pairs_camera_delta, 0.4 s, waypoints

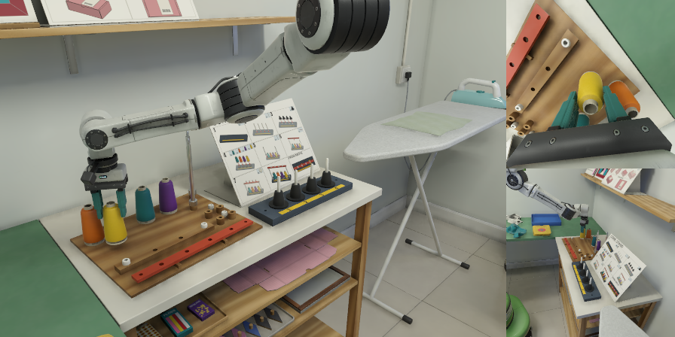R -362 111 1024, 2 93 37, -99 7 -12, 45. Base. Camera 1396, -2 -93 -38

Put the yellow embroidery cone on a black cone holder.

position x=+151 y=-60 z=+43 rotation rx=-0.1 ry=+0.0 rz=-0.1 grip=-4 | base forward=+0 left=+0 turn_left=+0.0
